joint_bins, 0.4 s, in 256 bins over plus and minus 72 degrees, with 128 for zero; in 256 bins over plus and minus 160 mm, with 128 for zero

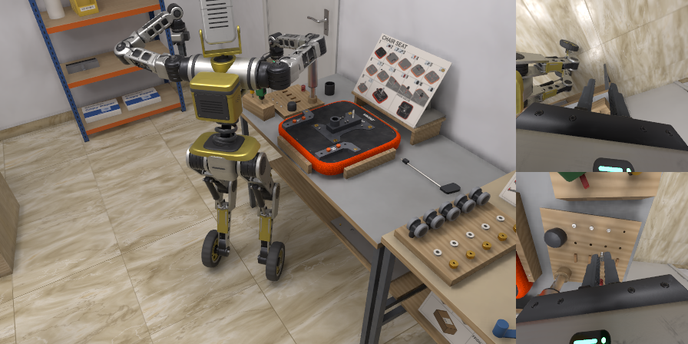R joints 93 21 -102 79 -86 79 82, 506 -82 147, 1 0 -100, 42 91 0, 10. L joints 99 78 -69 121 108 -114 -33, 317 332 331, 0 0 -100, 98 18 0, 26. Torso joints 392. Base. Camera -1406 -651 1127, 73 28 -62, 30 -95 -7

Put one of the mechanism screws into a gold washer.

137 154 130 152 131 135 125 0 128 128 128 128 128 128 128 60 128 128 128 128
